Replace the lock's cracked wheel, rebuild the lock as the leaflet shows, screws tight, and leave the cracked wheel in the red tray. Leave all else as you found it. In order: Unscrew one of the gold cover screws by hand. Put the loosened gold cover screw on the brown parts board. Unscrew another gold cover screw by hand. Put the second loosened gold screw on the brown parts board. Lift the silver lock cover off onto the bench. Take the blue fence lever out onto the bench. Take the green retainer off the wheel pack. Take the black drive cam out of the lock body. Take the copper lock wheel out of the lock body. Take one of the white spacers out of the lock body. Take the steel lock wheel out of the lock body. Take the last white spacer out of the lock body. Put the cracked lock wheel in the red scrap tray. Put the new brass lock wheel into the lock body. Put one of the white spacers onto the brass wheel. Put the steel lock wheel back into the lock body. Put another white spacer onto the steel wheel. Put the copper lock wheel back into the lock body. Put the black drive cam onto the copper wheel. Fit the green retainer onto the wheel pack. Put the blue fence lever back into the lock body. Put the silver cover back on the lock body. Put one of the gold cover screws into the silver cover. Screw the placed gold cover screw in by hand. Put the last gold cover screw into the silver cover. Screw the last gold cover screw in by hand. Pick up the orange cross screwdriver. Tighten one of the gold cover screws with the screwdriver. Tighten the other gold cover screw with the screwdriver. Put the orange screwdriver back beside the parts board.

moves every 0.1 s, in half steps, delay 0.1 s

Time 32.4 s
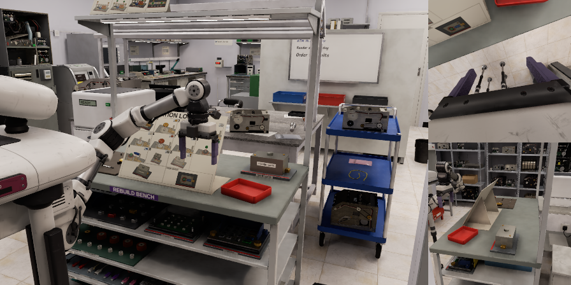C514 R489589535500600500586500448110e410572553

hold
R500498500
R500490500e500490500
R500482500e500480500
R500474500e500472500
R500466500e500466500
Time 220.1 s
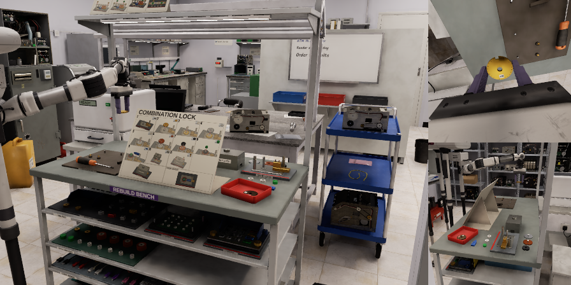C514 R392576691500600500457500410053e385534603

B501475500
B501473500
B501471500
B500469501
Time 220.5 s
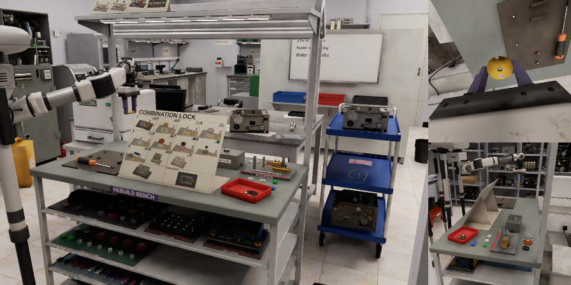C514 R402576687500600500457500410053e395534599

B500467501
B500465500
B501464500
B501463500
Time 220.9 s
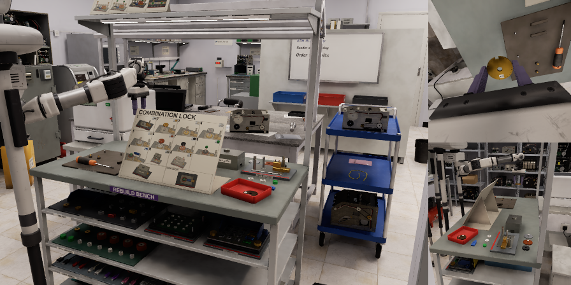C514 R415576681500600500457500410053e408534593

B501462500
B501460500
B501459500
B500458500
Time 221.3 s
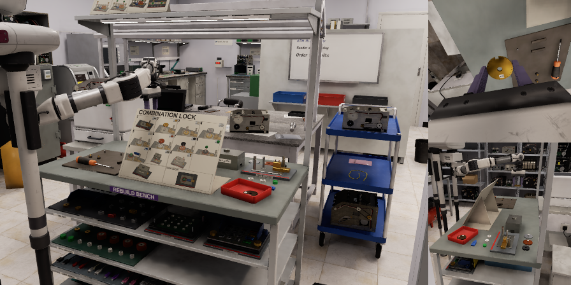C514 R430575674500600500457500410053e424534587

B500458500
B501457500
B501456501
B501455501
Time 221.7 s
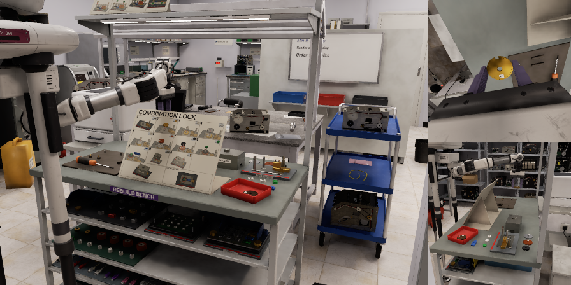C514 R448575667500600500457500410053e441534579

B501455500
B501455500
B501454500
B501454500
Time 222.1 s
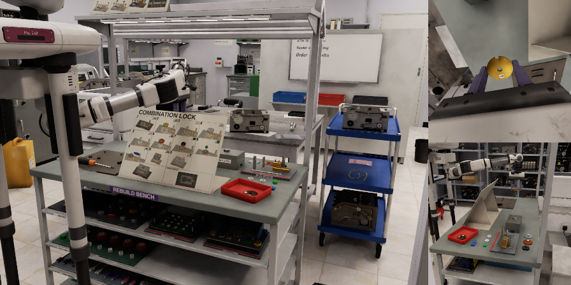C514 R466576659500600500457500410053e459534572

B500454500
B500454500
B501455500
B501455500
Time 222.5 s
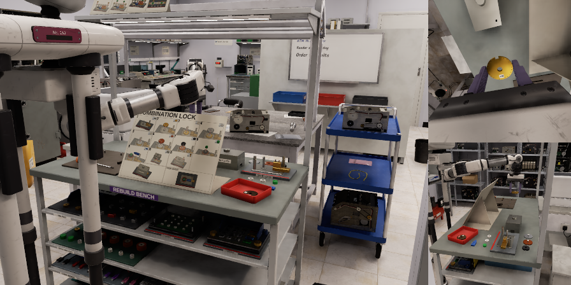C514 R484576651500600500457500410053e477534563

B501455501
B501456501
B501457500
B501458500
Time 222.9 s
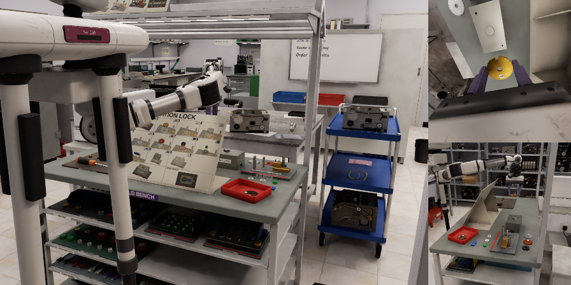C514 R502576644500600500457500410053e495534556

B501458500
B500459500
B500460500
B501462500
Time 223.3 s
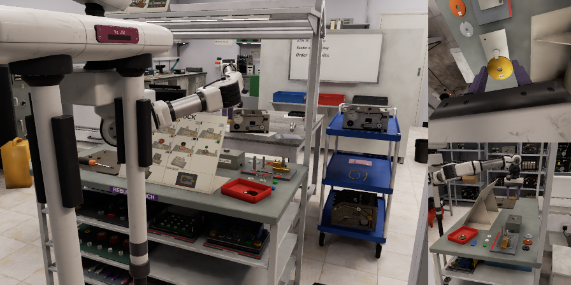C514 R519576637500600500457500410053e512534549

B501463500
B501464500
B501466500
B500468500
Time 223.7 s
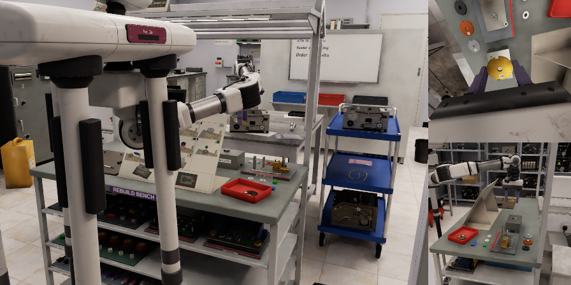C514 R535576630500600500457500410053e528534542

B500469501
B501470501
B501472500
B500475500
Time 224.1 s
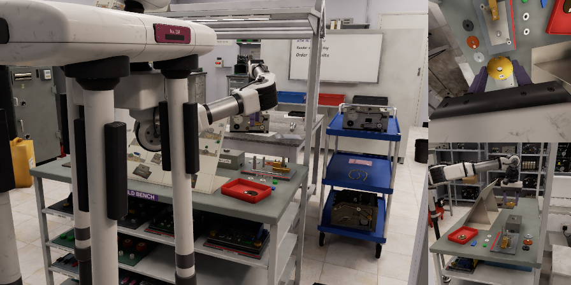C514 R547575625500600500458500409053e540534537

B500477500
B500478500
B500480500
B501482500
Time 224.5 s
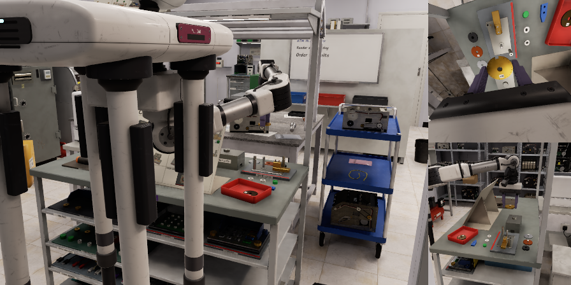C514 R557575621500600500458500409053e550534533

B501485500
B500487500
B500489500
B500491500
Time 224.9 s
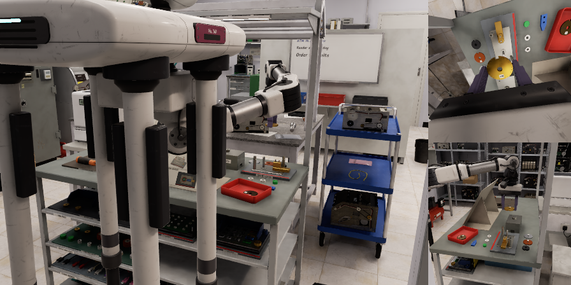C514 R563576618500600500458500409053e556534530

B500493500
B500495500
hold
hold
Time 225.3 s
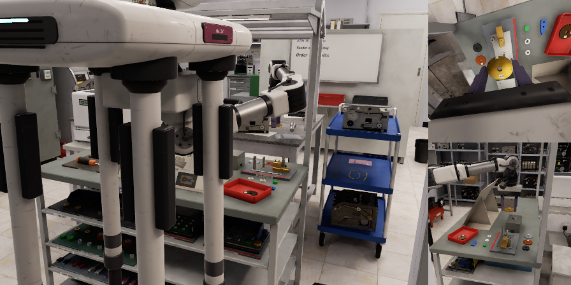C514 R566576617500600500458500409053e559534529

hold
hold
hold
hold
hold
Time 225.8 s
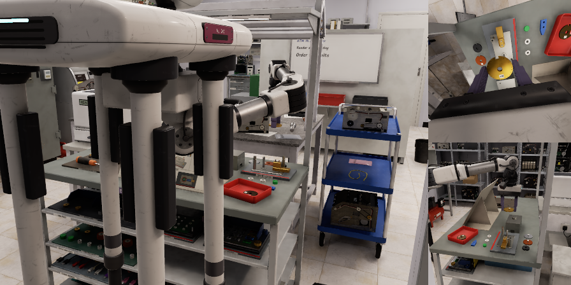C514 R566576617500600500458500409053e559534529

hold
R490502502
R479506504
R464512508
R454522510500502500500
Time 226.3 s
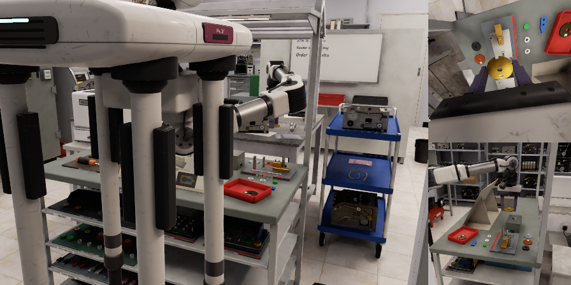C514 R563577617500600500457500410053e559534529

R459536508
R472548503e504518500
R488556501e506522496
R497562501e507530499
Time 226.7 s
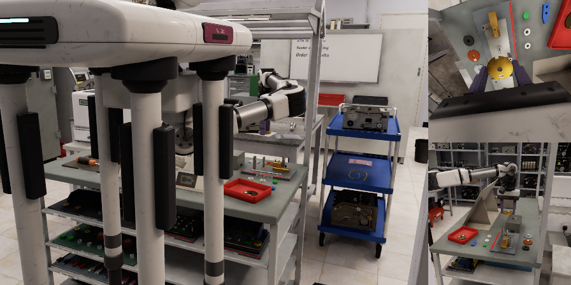C514 R555585619500600500457500410053e560537530

R500566500e507534499
R500564500e506530496
R500558500e504528500
R498550499e504526495
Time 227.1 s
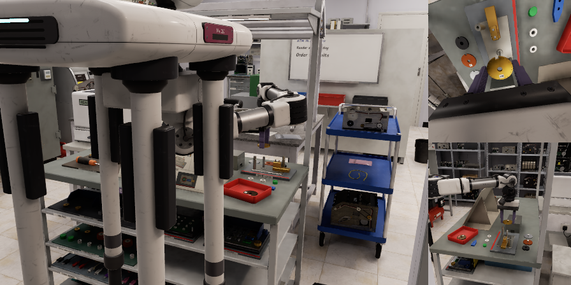C514 R555599619500600500457500410053e561544530

R500538500e503520499
R500526500e502512496
R500516500
R500508500
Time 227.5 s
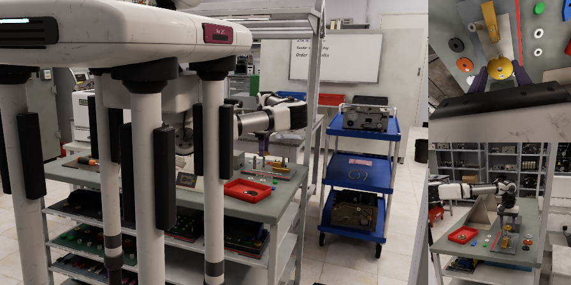C514 R555607619500600500457500410053e562548530

hold
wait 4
R501502498
R503506497
R503510497
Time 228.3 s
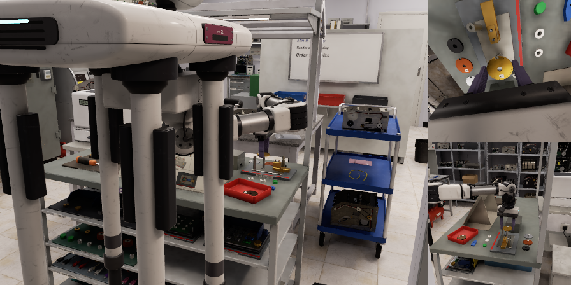C514 R555608619500600500457500410053e562549530

R503510499
R500508500
hold
hold
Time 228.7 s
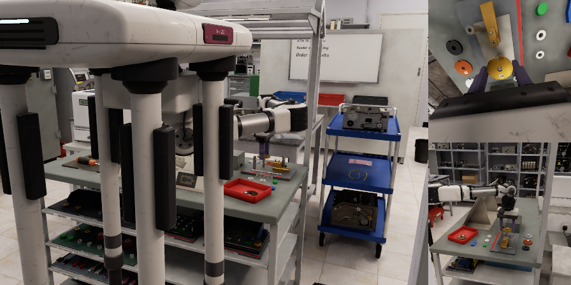C514 R556610619500600500457500410053e562550529

hold
R498510499
R498522499
R498536499
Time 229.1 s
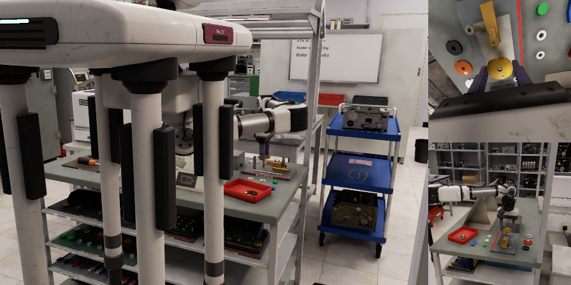C514 R556611619501600500457500410053e562551529

R498544499
R498538499e501518503
R497526501e502508501
R497514501
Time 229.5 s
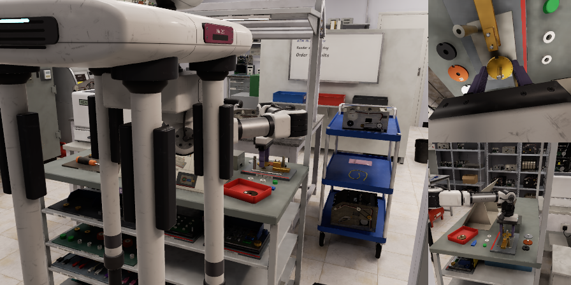C514 R556619619501600500456500410053e562555529

R498508499499500502512
hold
hold
hold
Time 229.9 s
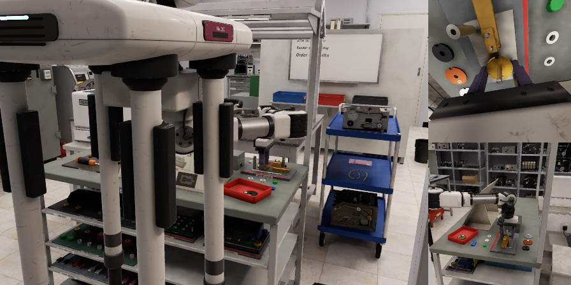C514 R556621619500600500456500410053e562556530

hold
hold
hold
hold
R500490500
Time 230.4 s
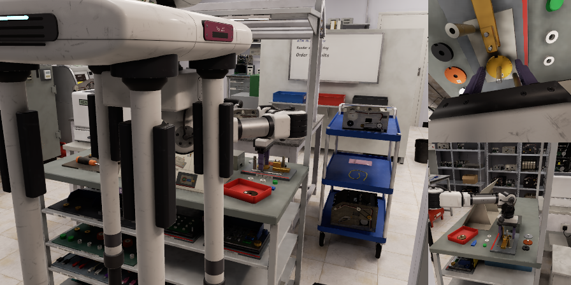C514 R556621619500600500457500410065e562556530

R500474500
R500456500
R502442501
R500434500
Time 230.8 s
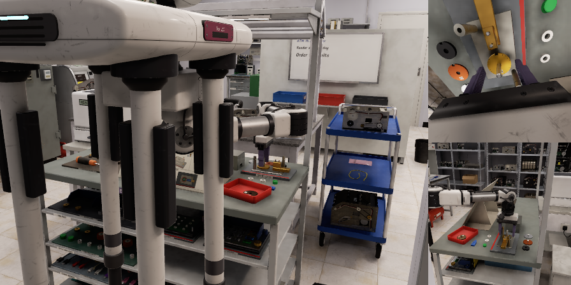C514 R556616619500600500457500410065e562554529

R498436499500500500468
R494450489
R483470475
R468492450e512490459
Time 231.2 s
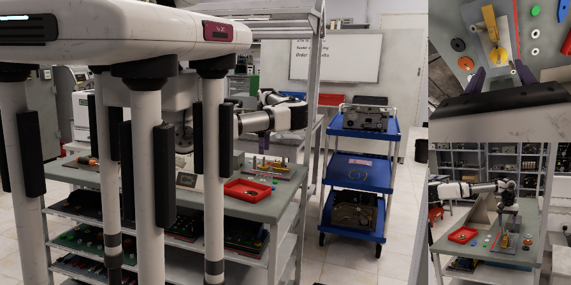C514 R555603618500600500457500410065e562548528

R454510431e516494439
R448534421e517510438
R449552424e516524441
R461562441e511530457
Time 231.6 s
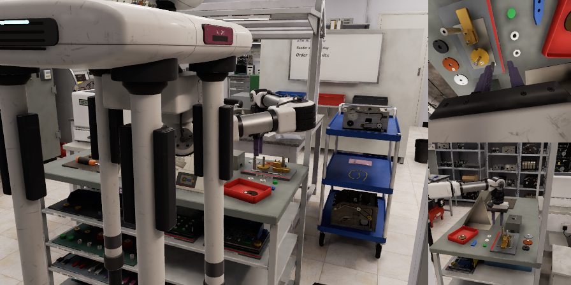C514 R546604604501600500457500410033e566547517

R476558465e506524472
R490540484
R496522494
R500510500
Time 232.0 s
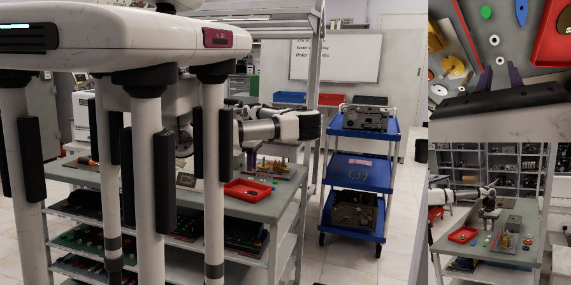C514 R540616596500600500456500410033e567553510

R500504500
hold
hold
hold
R499508502
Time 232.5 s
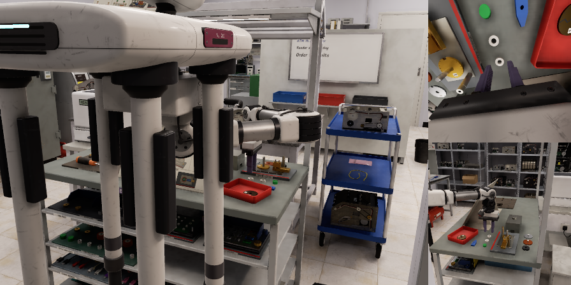C514 R540617596500600500457500410033e567553510

R497520501
R497530501
R499536502
R499532502
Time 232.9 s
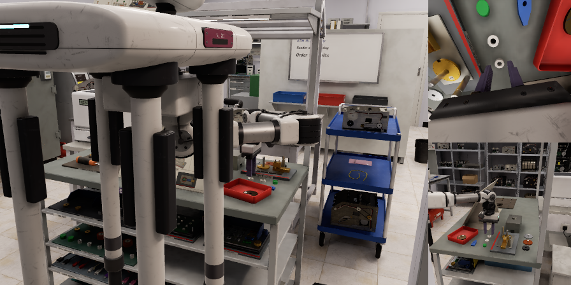C514 R540622596500600500457500410033e567556511

R499522502
R500510500
R500504500500500500467
hold
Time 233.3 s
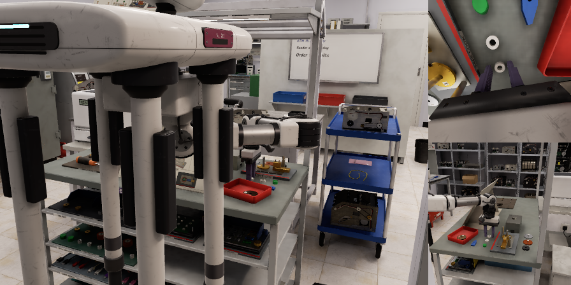C514 R539626596500600500457500410033e567558511

hold
hold
hold
hold
hold
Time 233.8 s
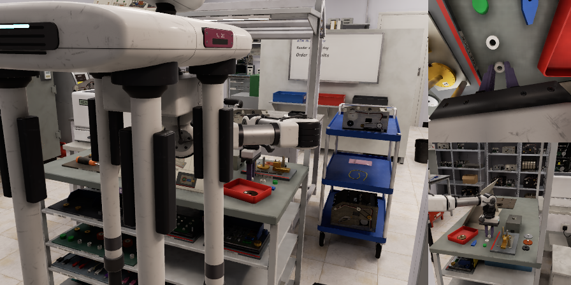C514 R539626596500600500457500410021e567559511

hold
R500486500
R500468500
R501444498e500464496
R502424501e498456499
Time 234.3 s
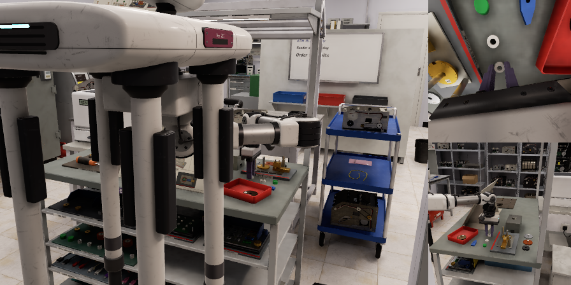C514 R539623596500600500457500410021e567557511

R506416511e497456503
R517420525
R535438549
R548460568
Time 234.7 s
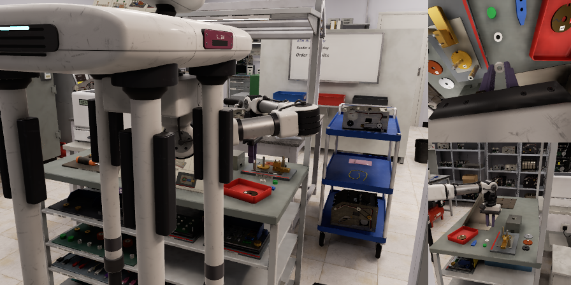C514 R541606599500600500457500410021e566548513

R553482577e485496563
R553498577e483498558
R540516558e486506546
R526528536
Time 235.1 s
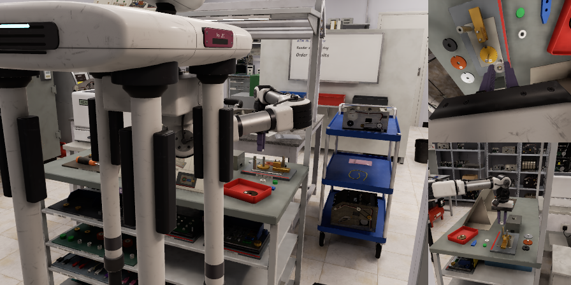C514 R552600614499600499457499410021e563546526

R512534517
R505534504
R500520500
hold
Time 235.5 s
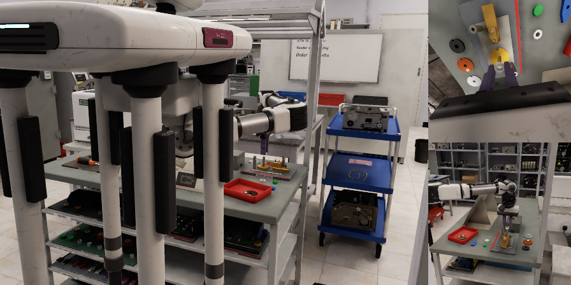C514 R556607619500600500457500410021e562550530

hold
R500502500
R500506500
R500510500
R500510500
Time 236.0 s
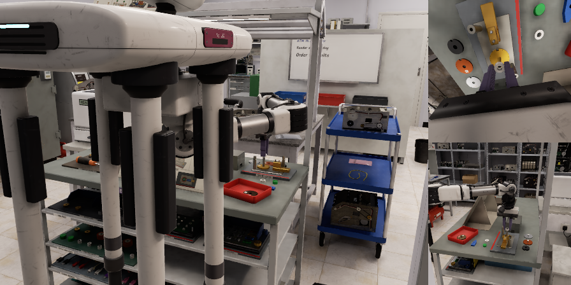C514 R556608619500600500457500410021e562551529

R500510500
hold
hold
hold
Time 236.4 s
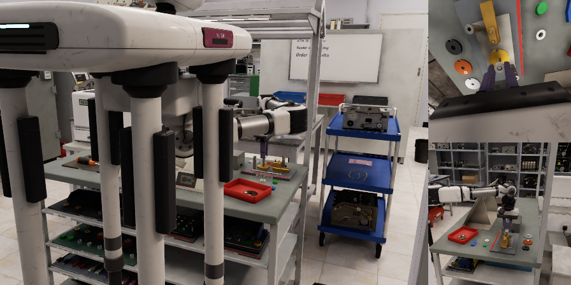C514 R556610619500600500457500410021e562552530

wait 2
R501510498
R501520498
R500532500500500500500
R500540500e501516498
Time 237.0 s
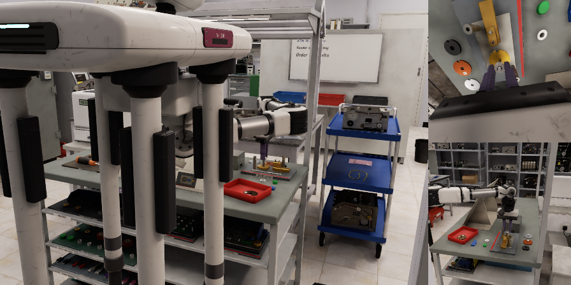C514 R556612619500600500457500410021e562553529

R501534498e501510498
R501522498
R501512498
R500508500500500500512
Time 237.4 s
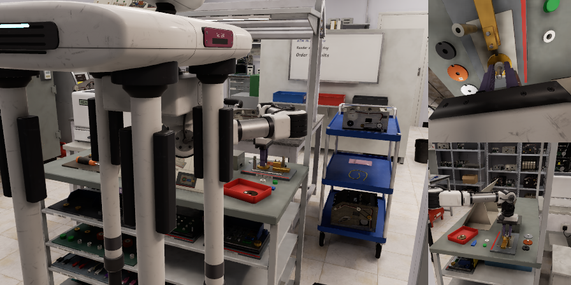C514 R556619619500600500457500410021e562556529

hold
hold
hold
hold
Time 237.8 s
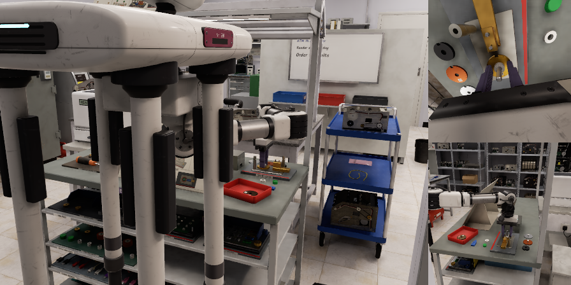C514 R556620619500600500457500410033e562556529

hold
R500488500
R500476500
R500458500
R500444500
